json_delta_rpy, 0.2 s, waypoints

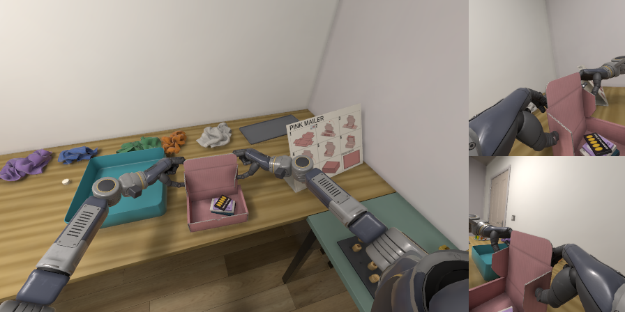R 589 -105 172, 12 73 -67, 76 37 54, 47, tips 15 16 124, 24 78 125, 6 78 125, -10 40 66, -21 39 60. L 590 77 170, 9 -71 -70, -74 42 -53, 46, tips 15 -17 125, 24 -78 126, 6 -78 125, -10 -40 66, -22 -39 59. Base. Head -10 43. Camera 115 -15 698, 71 -13 -69, -18 -98 0

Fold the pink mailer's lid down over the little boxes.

{"right": {"position": {"x": -5.9, "y": 2.4, "z": -1.6}, "rotation": {"roll": 0.2, "pitch": -3.6, "yaw": 5.5}, "grip": 0.47, "thumb": {"thumb_x": 2.3, "thumb_y": 1.6, "thumb_z": 0.0}, "middle": {"middle_x": 0.0, "middle_y": 0.2, "middle_z": 0.0}, "little": {"little_x": 0.2, "little_y": 0.0, "little_z": 0.1}}, "left": {"position": {"x": -6.6, "y": -4.8, "z": -1.0}, "rotation": {"roll": 1.6, "pitch": -4.1, "yaw": -8.6}, "grip": 0.47, "thumb": {"thumb_x": 1.7, "thumb_y": -1.1, "thumb_z": 0.0}, "middle": {"middle_x": -0.1, "middle_y": -0.7, "middle_z": 0.0}, "ring": {"ring_x": -0.1, "ring_y": 0.0, "ring_z": -0.6}, "little": {"little_x": 0.2, "little_y": 0.0, "little_z": 0.0}}, "base": {"forward": -0.1, "left": 0.1, "turn_left": 0.0}, "head": {"pan": -0.1, "tilt": 0.0}}
